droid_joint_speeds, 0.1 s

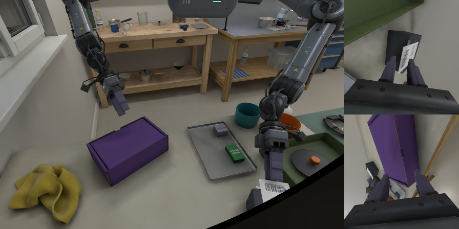R joints 55 75 -89 109 -16 -2 -23, 497 -291 121, 53 50 -68, -49 -47 -73, 60. L joints 72 31 -117 71 6 -33 16, 724 197 83, 86 -10 -50, 50 -6 87, 29. Torso joints 699. Camera 1052 -50 533, -79 -8 -60, -9 100 -1

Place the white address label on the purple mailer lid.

[0.00, 0.00, 0.00, 0.00, 0.00, 0.00, 0.00, 0.37, -0.03, -0.12, 0.06, -0.25, -0.07, 0.13, 0.03, 0.69, 0.000]
